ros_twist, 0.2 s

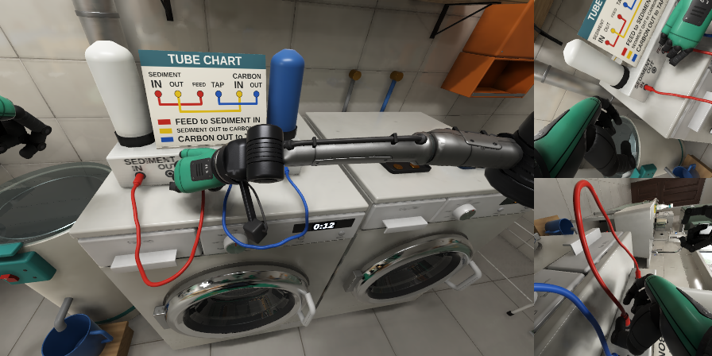R 571 34 30, 71 1 -70, 0 100 0, 12, tips 17 28 107, 17 65 108, 7 44 70, -10 41 61, -22 40 56. L 510 270 138, 11 23 -97, -91 41 -1, 17, tips 17 -25 107, 17 -70 108, 6 -44 74, -10 -40 66, -21 -40 59. Base. Camera 219 -19 320, 76 -19 -62, -20 -98 6

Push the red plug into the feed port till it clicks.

right_twist: {linear: {x: 0.000, y: 0.000, z: 0.000}, angular: {x: 0.00, y: 0.00, z: 0.00}}
right_gripper: {position: 0.009}
right_thumb: {thumb_x: 0.001, thumb_y: 0.014, thumb_z: 0.000}
right_index: {index_x: 0.000, index_y: -0.013, index_z: 0.000}
right_middle: {middle_x: 0.004, middle_y: 0.001, middle_z: 0.006}
right_ring: {ring_x: 0.001, ring_y: -0.004, ring_z: 0.022}
right_little: {little_x: 0.000, little_y: 0.000, little_z: 0.006}
left_twist: {linear: {x: 0.000, y: 0.000, z: 0.000}, angular: {x: 0.00, y: 0.00, z: 0.00}}
left_gripper: {position: 0.017}
left_thumb: {thumb_x: 0.000, thumb_y: 0.000, thumb_z: 0.000}
left_index: {index_x: 0.000, index_y: 0.000, index_z: 0.000}
left_middle: {middle_x: 0.000, middle_y: 0.000, middle_z: 0.000}
left_ring: {ring_x: 0.000, ring_y: 0.000, ring_z: 0.000}
left_little: {little_x: 0.000, little_y: 0.000, little_z: 0.000}
cmd_vel: {linear: {x: 0.000, y: 0.000}, angular: {z: 0.00}}
